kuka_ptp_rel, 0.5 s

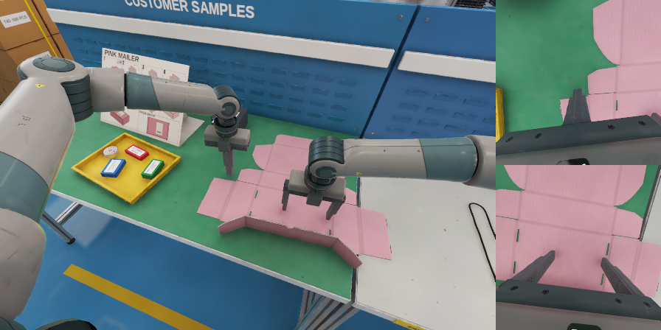R joints 85 23 -102 112 -110 79 -87, 556 -48 27, 17 -1 -98, -1 -100 1, 116. L joints 92 35 -109 92 91 -72 59, 648 215 32, -1 -1 -100, 5 -100 1, 0. Torso joints 683. Base. Head 14 45. Camera 136 27 610, 68 17 -71, 24 -97 0

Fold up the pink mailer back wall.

R: PTP_REL {A1 0.02, A2 -0.39, A3 -0.01, A4 -0.26, A5 0.09, A6 0.17, A7 0.09}
L: PTP_REL {A1 -0.09, A2 0.27, A3 0.02, A4 -0.06, A5 0.05, A6 0.16, A7 -0.34}
SET_base({forward 2.2, left 8.5, turn_left -1.16})
